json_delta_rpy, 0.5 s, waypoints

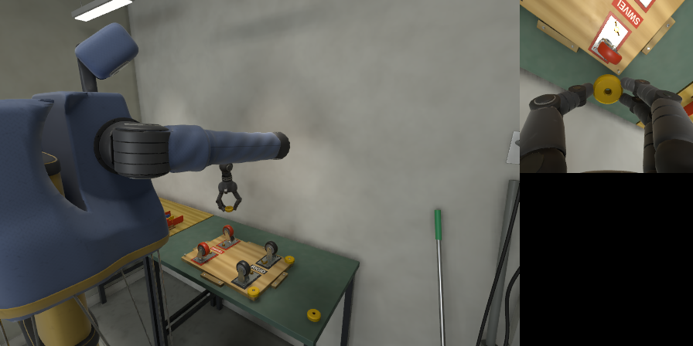R 769 182 227, 11 6 -99, -56 83 -1, 42, tips 0 -32 176, 15 32 178, -15 33 178. Base. Camera -248 -880 826, 75 61 -26, 63 -78 -1

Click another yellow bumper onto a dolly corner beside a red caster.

{"arm": {"position": {"x": 2.1, "y": 52.6, "z": -115.2}, "rotation": {"roll": -3.5, "pitch": 6.4, "yaw": -4.7}, "grip": 0.18, "thumb": {"thumb_x": 0.0, "thumb_y": 30.8, "thumb_z": -11.9}, "index": {"index_x": 0.0, "index_y": -23.9, "index_z": -7.0}, "middle": {"middle_x": 0.0, "middle_y": -25.2, "middle_z": -7.4}}, "base": {"forward": -0.1, "left": 0.0, "turn_left": 0.0}}
